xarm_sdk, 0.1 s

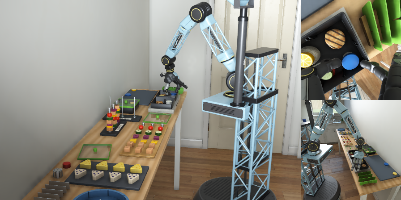R 585 -21 930, -1 -22 -98, -9 -97 22, 52, tips 0 -39 161, 30 122 160, 0 37 163, -30 121 161. Base. Camera -1099 2315 1688, 61 -75 -27, -77 -63 0
arm.set_servo_cartesian([584.8, -21.5, 930.3, 167.3, -0.4, -5.2])
arm.set_gripper_position(291)
arm.move_thumb(0.0, -38.9, 161.2)
arm.move_index(30.3, 121.8, 159.7)
arm.move_middle(0.0, 36.6, 163.4)
arm.move_ring(-30.3, 120.6, 160.7)
base.move(0.0, 0.0, 0.0)

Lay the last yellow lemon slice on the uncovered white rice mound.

arm.set_servo_cartesian([584.9, -21.3, 941.2, 167.3, -0.4, -5.2])
arm.move_thumb(0.0, -38.8, 160.4)
arm.move_index(30.3, 124.4, 156.9)
arm.move_middle(0.0, 36.5, 163.5)
arm.move_ring(-30.3, 124.6, 156.7)
base.move(0.1, 0.0, 0.0)
